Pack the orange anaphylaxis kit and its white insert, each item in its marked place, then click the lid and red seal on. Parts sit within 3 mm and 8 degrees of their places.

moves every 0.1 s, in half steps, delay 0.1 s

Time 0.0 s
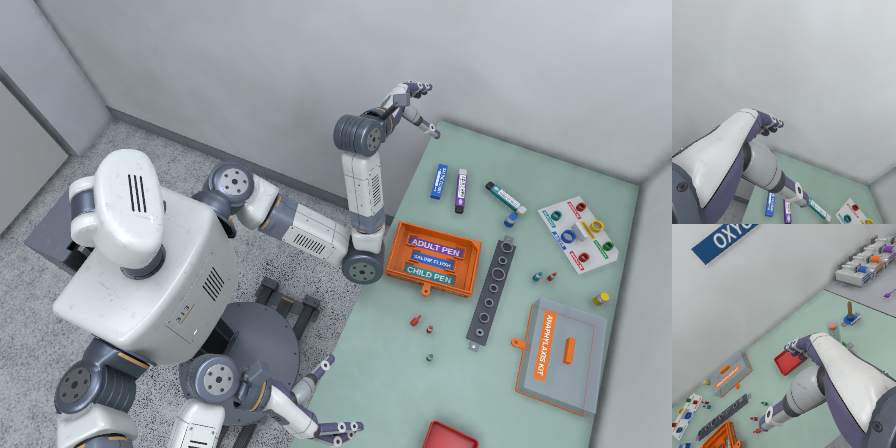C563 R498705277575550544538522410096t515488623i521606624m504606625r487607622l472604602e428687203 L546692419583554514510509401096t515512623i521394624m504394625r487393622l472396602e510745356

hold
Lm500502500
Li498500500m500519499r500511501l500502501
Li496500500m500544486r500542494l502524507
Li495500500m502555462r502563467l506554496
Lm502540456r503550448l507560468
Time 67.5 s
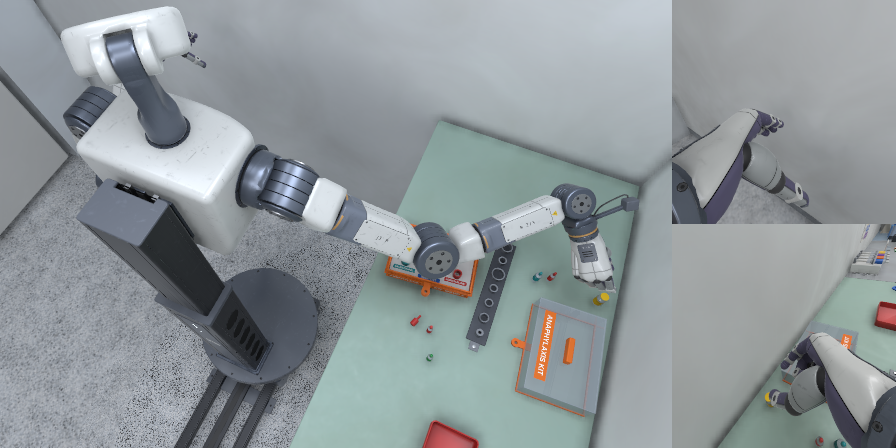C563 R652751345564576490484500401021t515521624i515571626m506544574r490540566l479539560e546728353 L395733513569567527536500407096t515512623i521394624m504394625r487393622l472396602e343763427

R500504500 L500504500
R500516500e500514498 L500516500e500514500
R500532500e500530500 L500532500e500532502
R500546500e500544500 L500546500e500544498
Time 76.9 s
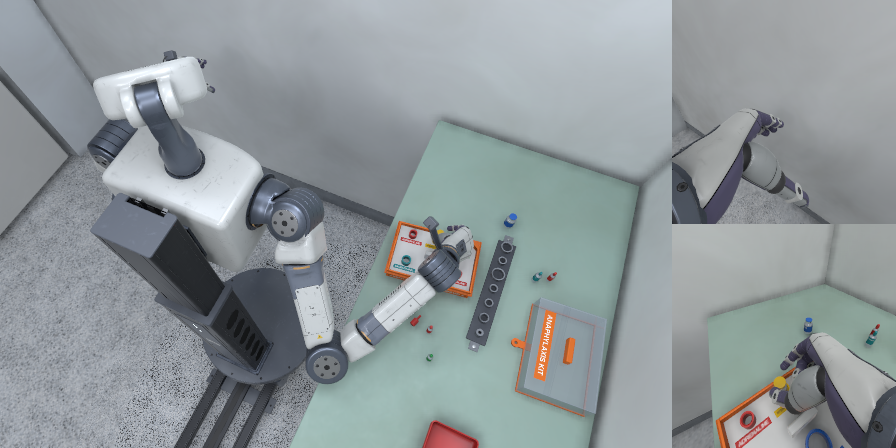C563 R563768384478577560593499536017t516524624i515570625m506543574r490540566l479540559e489767305 L395758513569567527536500407096t515512623i521394624m504394625r487393622l472396602e343787427

hold
hold
R500500500
R500492500e500492498 L500492500e500494502
R500478500e500478498 L500478500e500480502
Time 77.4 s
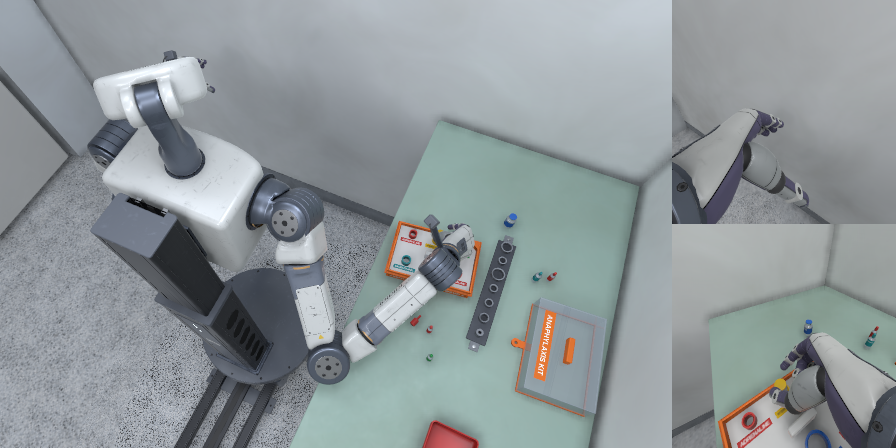C563 R563766384478577560593499536017t516524624i515569625m506543574r490540566l479540559e490767305 L395758513569567527536500407096t515512623i521394624m504394625r487393622l472396602e343787427

R500462500e500462498 L500462500e500464502
R500450500e502454498 L500450500e500454506
R500444500e506452498 L500444500e499452512
R500450500e504454498 L500450500e500454506
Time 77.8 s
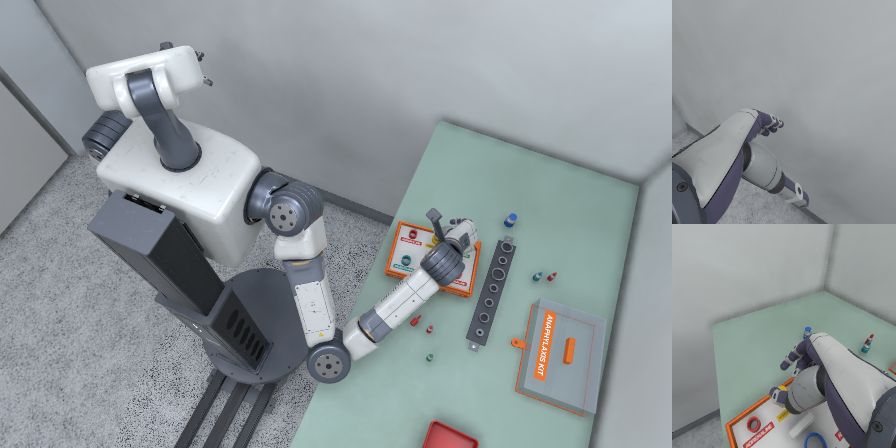C563 R563758384478577560593499536017t516524624i515569625m506543574r490540566l479540559e491760304 L395749513569567527536500407096t515512623i521394624m504394625r487393622l472396602e343781428

R500456500e500456500 L500454500e500456502
R500460500e498458500 L500458500e500456498
R500458500e500456500 L500456500e500456500
R500458500e498456500 L500458500e500456498
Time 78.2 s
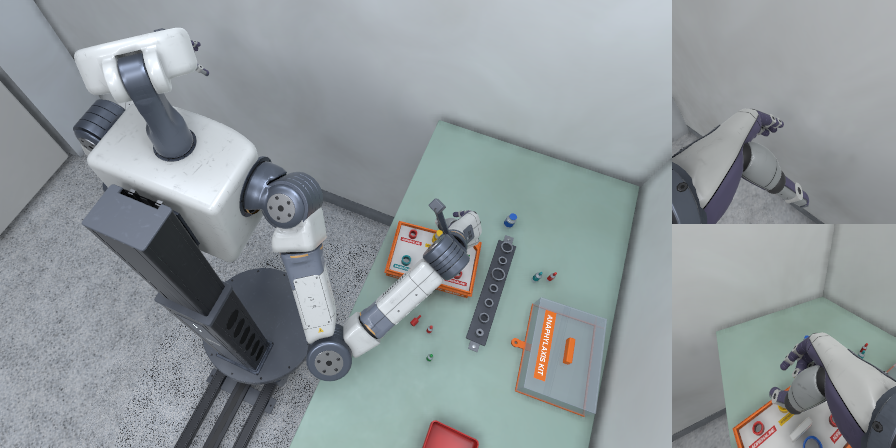C563 R563748384478577560593499536017t516524624i515569625m506543574r490540566l479540559e491751304 L395739513569567527536500407096t515512623i521394624m504394625r487393622l472396602e343772429

R500464500e496458502 L500464500e500458492
R500476500e492466504 L500476500e501466484
hold
L500500500
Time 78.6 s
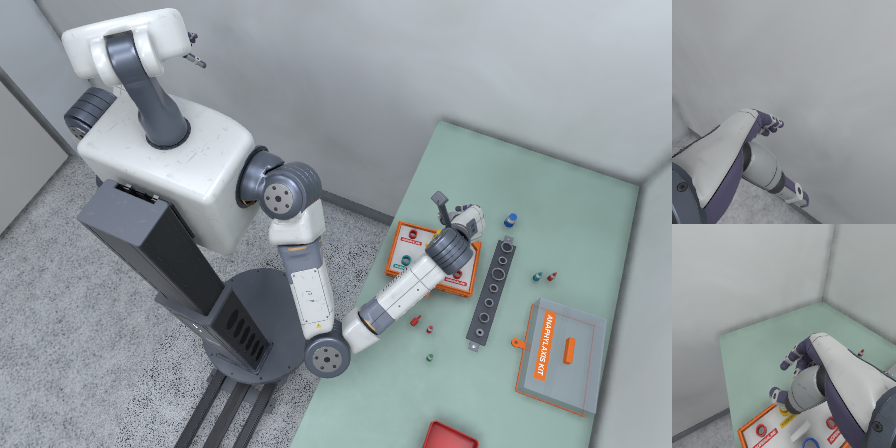C563 R563742384478577560593499536017t516524624i515569625m506543574r490540566l479540559e490742305 L395733513569567527536500407096t515512623i521394624m504394625r487393622l472396602e343763427

hold
hold
hold
hold
B499500494
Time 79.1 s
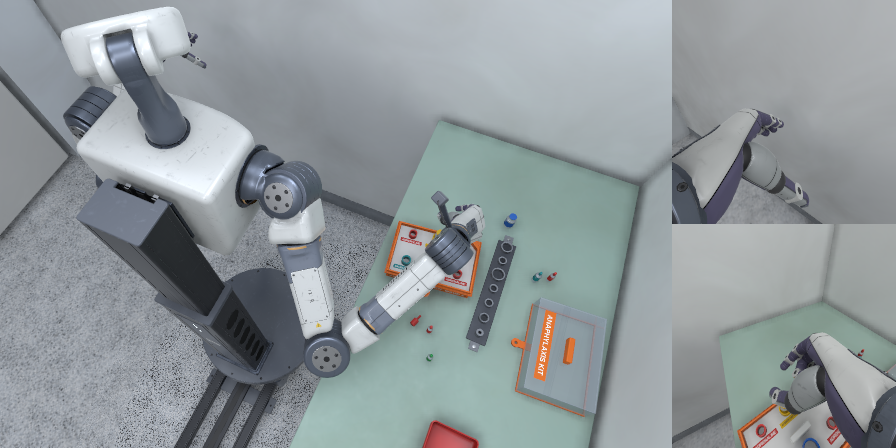C563 R563742384478577560593499536017t516524624i515569625m506543574r490540566l479540559e490742305 L395733513569567527536500407096t515512623i521394624m504394625r487393622l472396602e343763427

B498500483
B496500468
B495500455
B493500444
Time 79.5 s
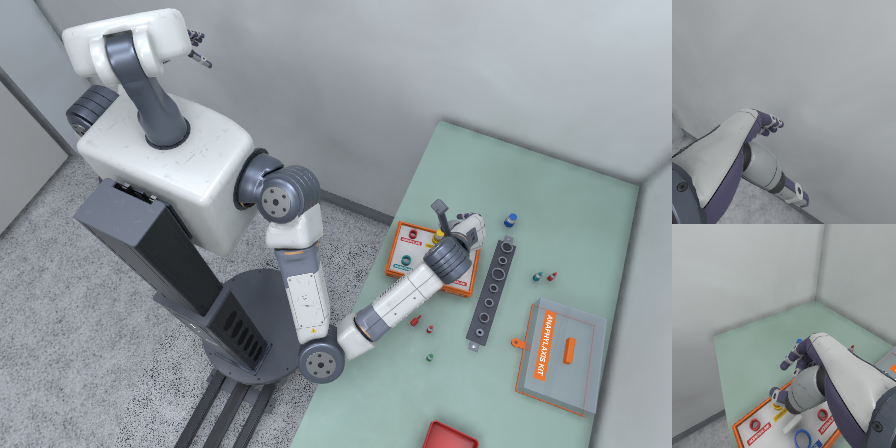C563 R563742377481577561595499531017t516524624i515569625m506543574r490540566l479540559e486742300 L401733513571567524532500405096t515512623i521394624m504394625r487393622l472396602e345763430

B492500435
B492499429
B492498428
B492498428
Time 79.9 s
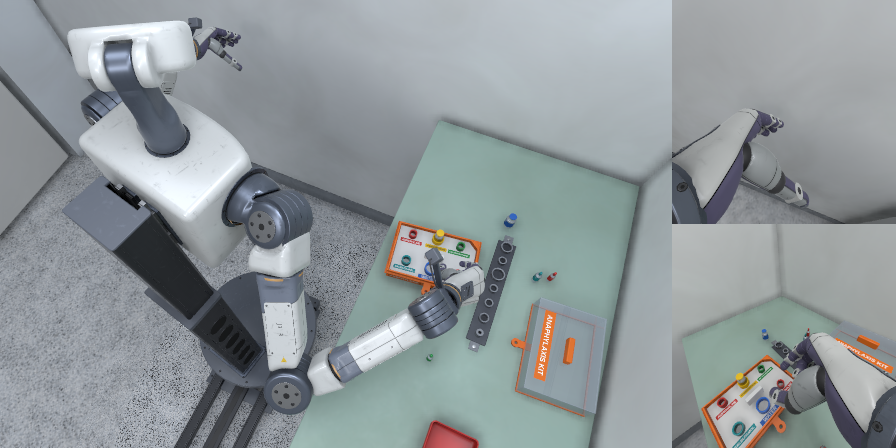C563 R560742345493577563599499512017t516524624i515569625m506543574r490540566l479540559e470742285 L427733510574567510513500401096t515512623i521394624m504394625r487393622l472396602e357763439

B492498432
B493498438
B494497448
B496498459
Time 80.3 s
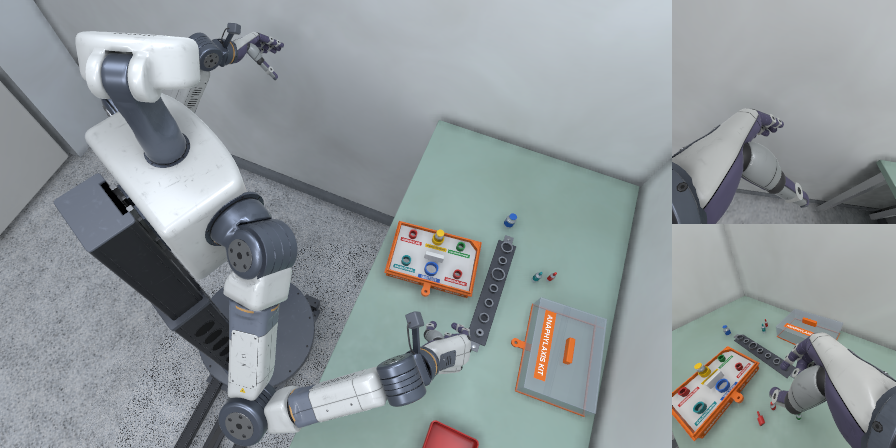C563 R551742312506577564600499492017t516524624i515569625m506543574r490540566l479540559e450742272 L455733501574567494492500400096t515512623i521394624m504394625r487393622l472396602e371763446

B497499473
B499499486
hold
hold
